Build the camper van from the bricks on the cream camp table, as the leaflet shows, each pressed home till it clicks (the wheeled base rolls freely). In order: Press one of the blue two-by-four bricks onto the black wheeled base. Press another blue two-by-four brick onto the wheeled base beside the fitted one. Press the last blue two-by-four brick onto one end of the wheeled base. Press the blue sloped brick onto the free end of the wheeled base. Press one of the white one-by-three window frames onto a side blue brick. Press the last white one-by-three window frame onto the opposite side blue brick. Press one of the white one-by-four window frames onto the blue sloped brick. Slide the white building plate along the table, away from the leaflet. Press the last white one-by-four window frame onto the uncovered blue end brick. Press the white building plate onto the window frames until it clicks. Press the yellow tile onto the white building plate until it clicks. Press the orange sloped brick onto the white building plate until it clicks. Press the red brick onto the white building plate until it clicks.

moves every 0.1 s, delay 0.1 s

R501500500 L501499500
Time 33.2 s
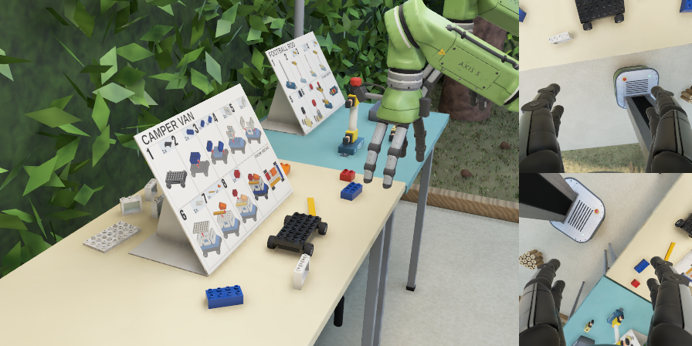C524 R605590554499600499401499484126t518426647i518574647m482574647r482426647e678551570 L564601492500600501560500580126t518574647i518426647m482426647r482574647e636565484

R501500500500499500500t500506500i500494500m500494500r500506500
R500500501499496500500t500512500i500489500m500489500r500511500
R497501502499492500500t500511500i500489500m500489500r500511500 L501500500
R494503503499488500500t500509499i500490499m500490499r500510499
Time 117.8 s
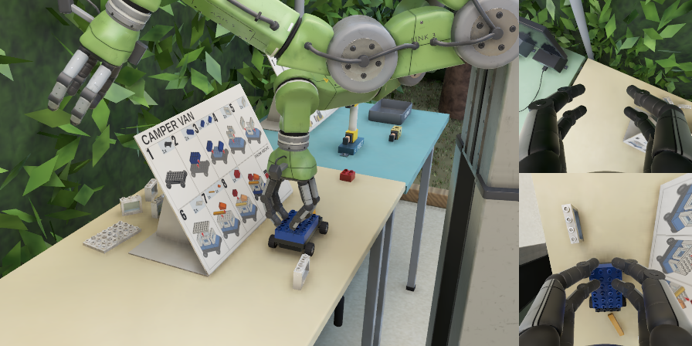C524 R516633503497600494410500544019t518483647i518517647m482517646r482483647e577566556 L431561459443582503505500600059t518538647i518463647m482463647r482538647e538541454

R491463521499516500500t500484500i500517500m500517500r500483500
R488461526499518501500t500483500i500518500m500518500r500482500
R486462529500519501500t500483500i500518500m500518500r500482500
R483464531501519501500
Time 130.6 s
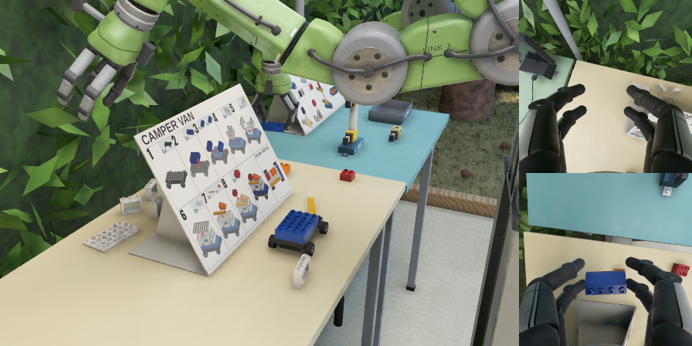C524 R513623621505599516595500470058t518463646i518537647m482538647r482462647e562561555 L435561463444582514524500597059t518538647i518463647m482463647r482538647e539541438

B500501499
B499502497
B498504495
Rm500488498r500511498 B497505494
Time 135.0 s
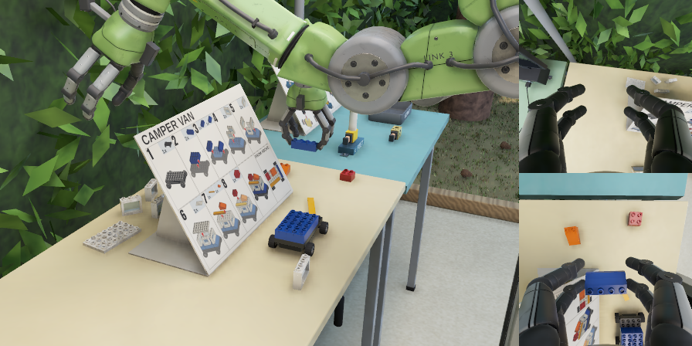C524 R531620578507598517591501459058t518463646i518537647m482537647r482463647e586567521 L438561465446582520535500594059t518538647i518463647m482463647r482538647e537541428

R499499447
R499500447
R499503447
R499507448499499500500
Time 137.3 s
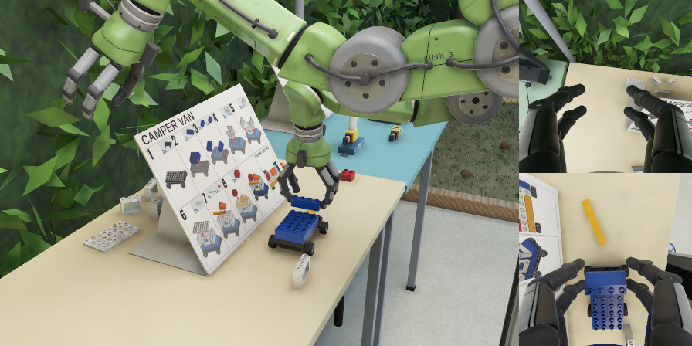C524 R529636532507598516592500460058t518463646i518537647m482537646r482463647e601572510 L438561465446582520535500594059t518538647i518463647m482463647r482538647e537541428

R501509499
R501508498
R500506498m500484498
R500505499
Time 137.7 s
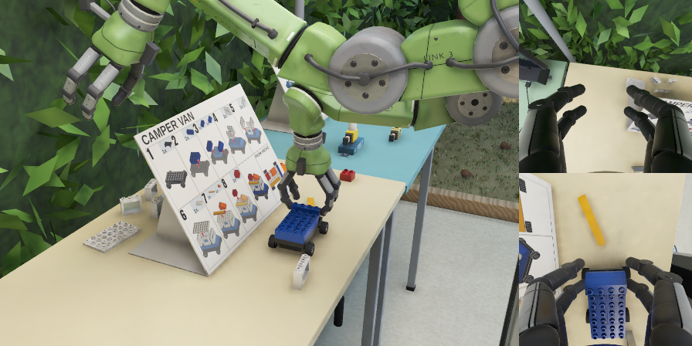C524 R530640532507598516591500459058t518463646i518537647m482537647r482463647e601572510 L438561465446582520535500594059t518538647i518463647m482463647r482538647e537541428

R501505500
R501503500
hold
hold
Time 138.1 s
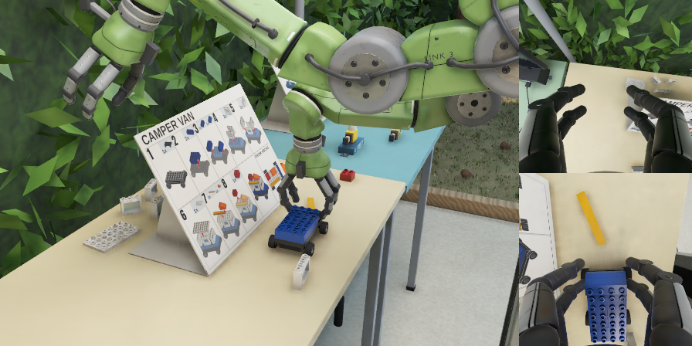C524 R529642532507599516591500459058t518463646i518537647m482537647r482463647e601573510 L438561465446582520535500594059t518538647i518463647m482463647r482538647e537541428

hold
R501500500
R501498500
hold
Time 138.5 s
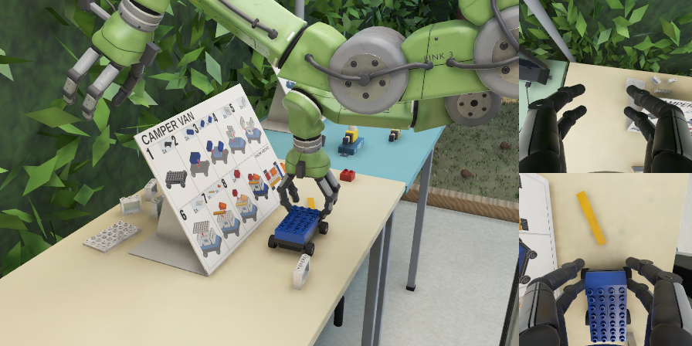C524 R529642532507599515591500459058t518463646i518537647m482537647r482463647e601573510 L438561465446582520535500594059t518538647i518463647m482463647r482538647e537541428

R501499499
R501501499
R501502500
hold
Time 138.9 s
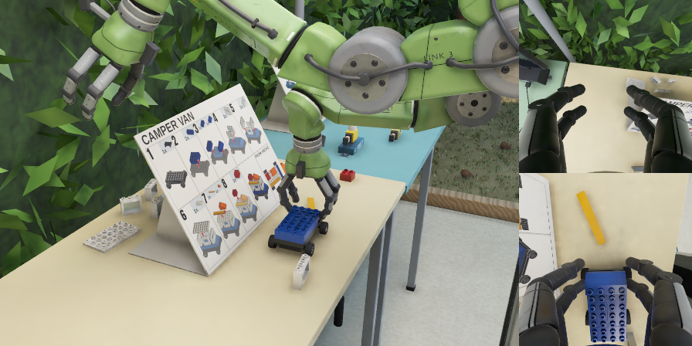C524 R529642532507599516591500459058t518463646i518537647m482537647r482463647e601573510 L438561465446582520535500594059t518538647i518463647m482463647r482538647e537541428

hold
Rr500516497
hold
Rm500483497
R502500500
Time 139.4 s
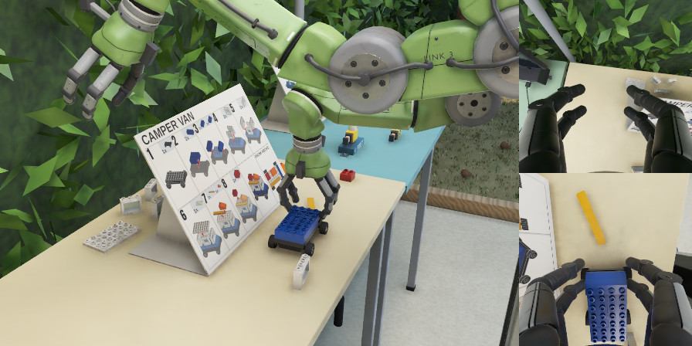C524 R529642532507599515591500459058t518463646i518537647m482537647r482463646e601573510 L438561465446582520535500594059t518538647i518463647m482463647r482538647e537541428

R502498500
R501498500500499500500
hold
R501501499
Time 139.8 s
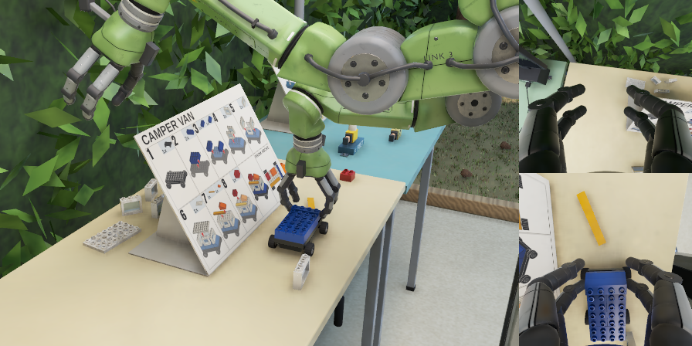C524 R529641532507599515592500460058t518463646i518537647m482537647r482463646e601573510 L438561465446582520535500594059t518538647i518463647m482463647r482538647e537541428

R501502499
hold
R501501500
hold
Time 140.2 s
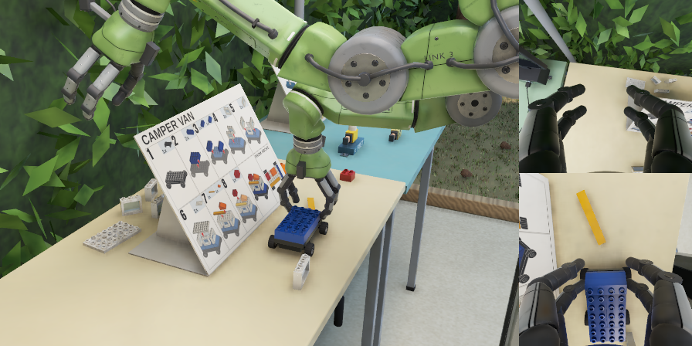C524 R529642532507599515592500460058t518463646i518537647m482537647r482463646e601573510 L438561465446582520535500594059t518538647i518463647m482463647r482538647e537541428

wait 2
R501502500t500497500i500503500m500486497r500513498
Rt500493500i500507500m500492498r500507499
R501501500t500493500i500507500m500493499r500506499
Rm500494499r500504500
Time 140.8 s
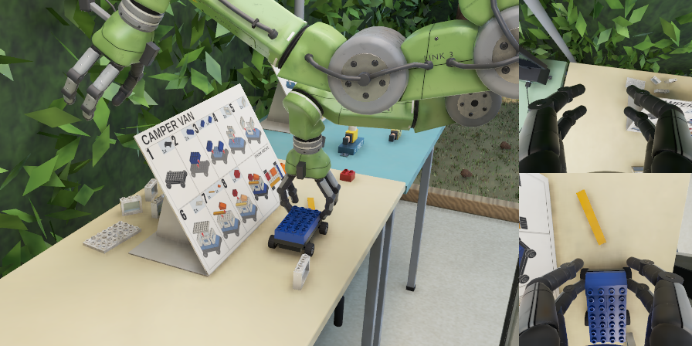C524 R529642532507599515592500460064t518460646i518540647m482538646r482463646e601573510 L438561465446582520535500594059t518538647i518463647m482463647r482538647e537541428

Rm500495500r500503500
Rm500496500r500502500
Rm500497500r500501500
Rm500498500r500499500
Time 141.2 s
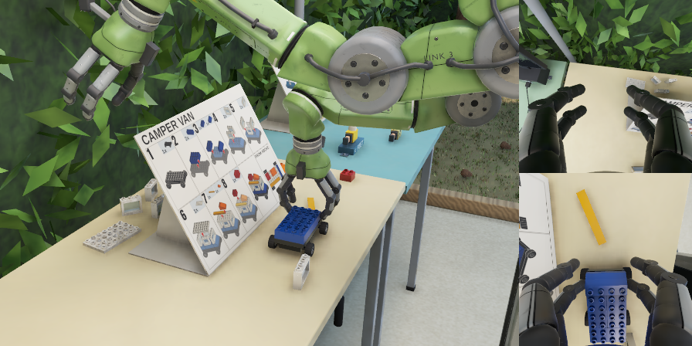C524 R529642532507599515592500460073t518456646i518544647m482539646r482462646e601573510 L438561465446582520535500594059t518538647i518463647m482463647r482538647e537541428

Rm500499500r500498500
Rm500500501r500497500
Rm500501501r500497500
Rm500502500r500496500
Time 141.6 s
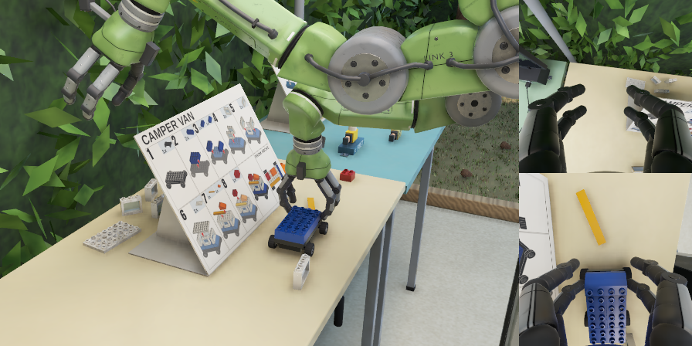C524 R529642532507599515592500460073t518456646i518544647m482539646r482460646e601573510 L438561465446582520535500594059t518538647i518463647m482463647r482538647e537541428

Rm500504500
Rm500504500r500497500
hold
Rm500502500
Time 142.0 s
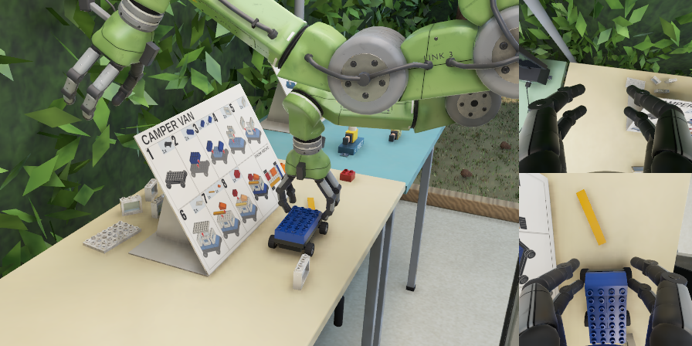C524 R529642532507599515592500460073t518455646i518544647m482543647r482456646e601573510 L438561465446582520535500594059t518538647i518463647m482463647r482538647e537541428

hold
R501498500
R501486499
R500476498
R499480497
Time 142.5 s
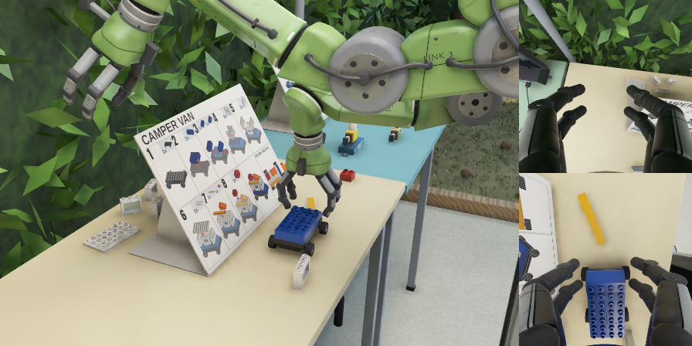C524 R529638531507599515592500460073t518455646i518544647m482544647r482456646e601572510 L438561465446582520535500594059t518538647i518463647m482463647r482538647e537541428

R500491496
hold
hold
R500500500
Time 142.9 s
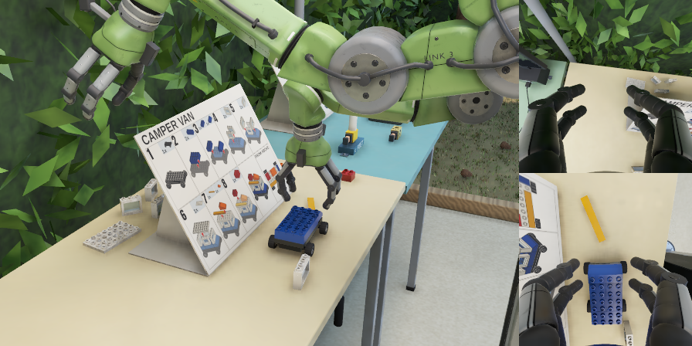C524 R529635530507599516592500460073t518455646i518544647m482544647r482455646e601572510 L438561465446582520535500594059t518538647i518463647m482463647r482538647e537541428

Rt500503500i500497500m500497500r500503500
Rt500509500i500492500m500492500r500509500
Rt500512500i500488500m500488500r500512500
Rt500512500i500488500m500488500r500512500
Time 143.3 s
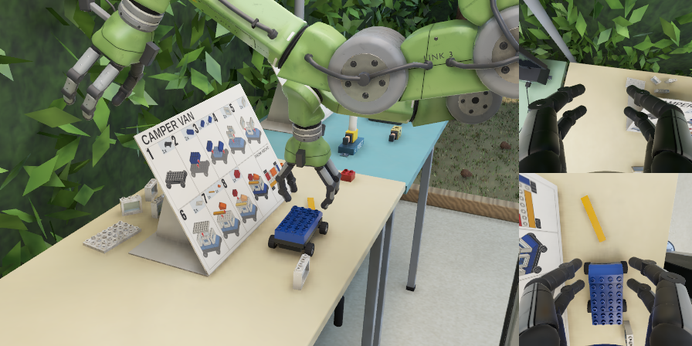C524 R529635530507599515592500460062t518461646i518540647m482539647r482461646e601572510 L438561465446582520535500594059t518538647i518463647m482463647r482538647e537541428

Rt500512500i500488500m500488500r500512500
Rt500502500i500497500m500497500r500503500
Rt500505499i500491498m500491498r500508499
Rt500503500i500496500m500496500r500504500
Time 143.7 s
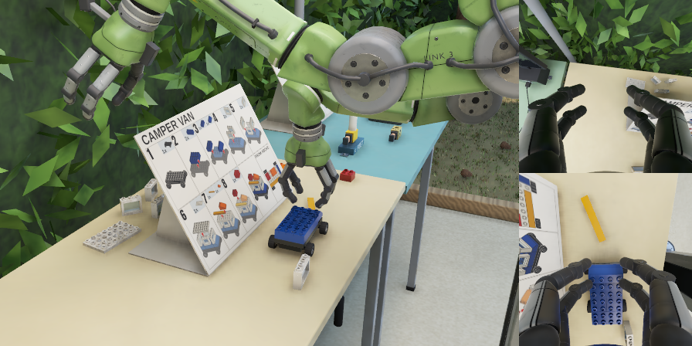C524 R529635530507599515592500460041t518472647i518529647m482529647r482471646e601572510 L438561465446582520535500594059t518538647i518463647m482463647r482538647e537541428

Rt500502500i500497500m500497500r500503500
Rt500505499i500493499m500493499r500507499
Rt500501500i500498500m500498500r500501500
R501502500t500504500i500494499m500494499r500506499
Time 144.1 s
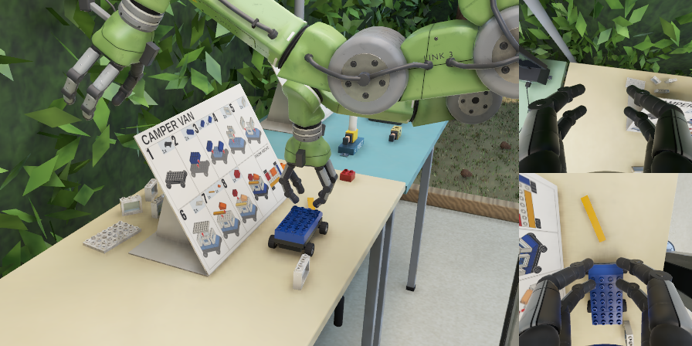C524 R529635530507599515592500460029t518477646i518522646m482522646r482478646e601572510 L438561465446582520535500594059t518538647i518463647m482463647r482538647e537541428

R501506500t500499501i500503501m500503501r500498501
R502509500
R503510500501500499500
R505513500501500498500t500499500r500496501
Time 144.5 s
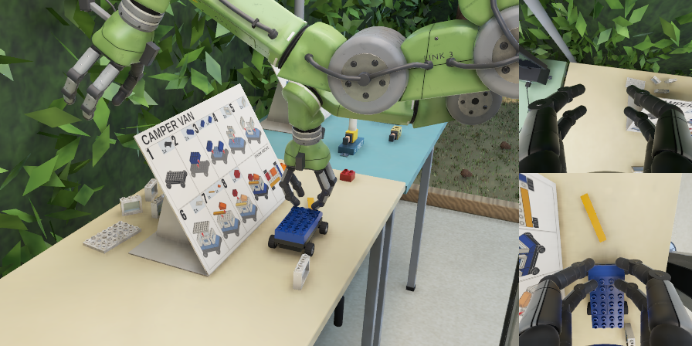C524 R529637530507599516592500460030t518477647i518523647m482521646r482480645e601572510 L438561465446582520535500594059t518538647i518463647m482463647r482538647e537541428

R506517500501500497500m500505502r500494502
R508519500501500497500m500507503r500491503
R509521500501500497500m500509503r500490504
Rm500512504r500487505
